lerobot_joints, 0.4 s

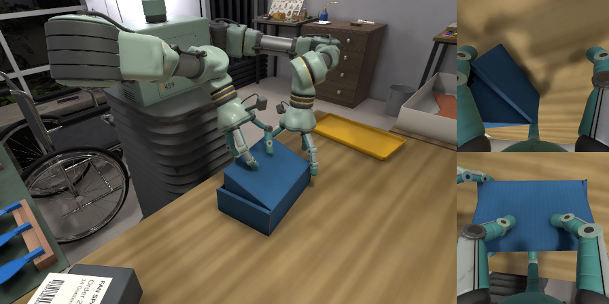R joints 109 23 -108 133 -144 94 19, 457 -53 107, 53 7 -85, -30 -92 -26, 62, tips 0 -38 147, 35 19 147, -35 20 147. L joints 82 33 -82 109 -126 103 141, 471 87 40, 3 -18 -98, -14 97 -18, 142, tips 0 89 142, 79 -45 140, -81 -44 140. Torso joints 265. Base. Camera 806 -463 485, -61 56 -56, 70 71 -5
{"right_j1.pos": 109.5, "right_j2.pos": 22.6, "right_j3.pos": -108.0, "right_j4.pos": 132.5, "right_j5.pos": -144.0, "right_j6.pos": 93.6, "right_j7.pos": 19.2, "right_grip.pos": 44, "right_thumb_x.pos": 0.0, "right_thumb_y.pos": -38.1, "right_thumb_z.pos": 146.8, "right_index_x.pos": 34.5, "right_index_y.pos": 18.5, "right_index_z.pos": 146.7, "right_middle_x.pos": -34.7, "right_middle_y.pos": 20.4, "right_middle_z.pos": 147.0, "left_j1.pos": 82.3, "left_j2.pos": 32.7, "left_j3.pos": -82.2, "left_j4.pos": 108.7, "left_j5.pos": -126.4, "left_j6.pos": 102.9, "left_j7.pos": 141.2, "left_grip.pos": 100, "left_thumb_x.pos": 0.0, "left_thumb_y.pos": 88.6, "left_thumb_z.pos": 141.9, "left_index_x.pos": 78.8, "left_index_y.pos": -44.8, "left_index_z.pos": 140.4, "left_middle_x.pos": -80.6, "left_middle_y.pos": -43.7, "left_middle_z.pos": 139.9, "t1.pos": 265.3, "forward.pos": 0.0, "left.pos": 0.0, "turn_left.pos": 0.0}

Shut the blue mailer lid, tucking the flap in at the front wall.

{"right_j1.pos": 109.3, "right_j2.pos": 22.7, "right_j3.pos": -108.0, "right_j4.pos": 132.0, "right_j5.pos": -143.6, "right_j6.pos": 93.2, "right_j7.pos": 18.9, "right_grip.pos": 33, "right_thumb_x.pos": 0.0, "right_thumb_y.pos": -37.8, "right_thumb_z.pos": 146.5, "right_index_x.pos": 27.4, "right_index_y.pos": 20.6, "right_index_z.pos": 145.8, "right_middle_x.pos": -23.2, "right_middle_y.pos": 12.1, "right_middle_z.pos": 143.9, "left_j1.pos": 82.3, "left_j2.pos": 32.5, "left_j3.pos": -82.5, "left_j4.pos": 108.6, "left_j5.pos": -126.4, "left_j6.pos": 103.0, "left_j7.pos": 140.9, "left_grip.pos": 100, "left_thumb_x.pos": 0.0, "left_thumb_y.pos": 88.7, "left_thumb_z.pos": 141.9, "left_index_x.pos": 73.3, "left_index_y.pos": -42.9, "left_index_z.pos": 143.3, "left_middle_x.pos": -73.9, "left_middle_y.pos": -43.2, "left_middle_z.pos": 143.1, "t1.pos": 265.2, "forward.pos": 0.0, "left.pos": 0.0, "turn_left.pos": 0.0}
